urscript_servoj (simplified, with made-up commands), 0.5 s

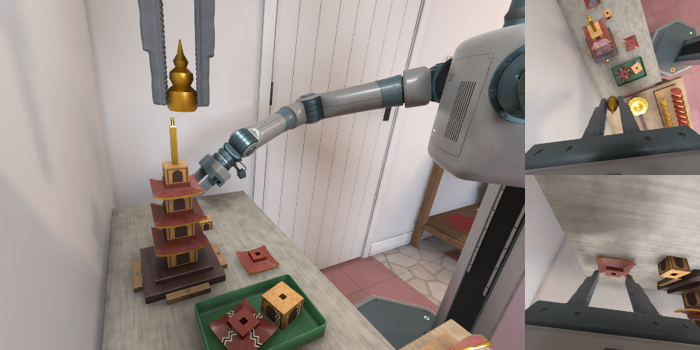R joints 74 12 -97 75 43 -33 46, 796 112 35, 58 50 -64, -66 75 0, 62. L joints -30 123 38 94 117 -91 141, 543 487 377, 0 1 -100, -88 -47 0, 26. Torso joints 620. Base. Camera 403 718 396, 22 -91 -35, -96 -26 6
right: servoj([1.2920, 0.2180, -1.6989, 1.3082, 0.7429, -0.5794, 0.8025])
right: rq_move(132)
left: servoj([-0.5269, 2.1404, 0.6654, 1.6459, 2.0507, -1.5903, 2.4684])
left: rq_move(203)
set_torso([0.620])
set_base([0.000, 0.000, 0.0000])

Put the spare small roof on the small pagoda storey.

right: servoj([1.2882, 0.2092, -1.7001, 1.2916, 0.7443, -0.5738, 0.7980])
right: rq_move(211)
left: rq_move(254)
set_base([0.000, 0.000, 0.0001])
